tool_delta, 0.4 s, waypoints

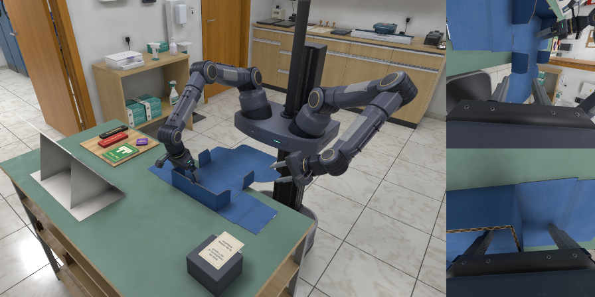R -150 752 1008, 20 95 24, -76 0 65, 110. L 197 651 875, -67 56 49, -41 -83 39, 44. Base. Camera 770, 0 53 85, 100 0 0

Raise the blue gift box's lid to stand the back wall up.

R498500507500497499500 L434478515466497497500 B500500500
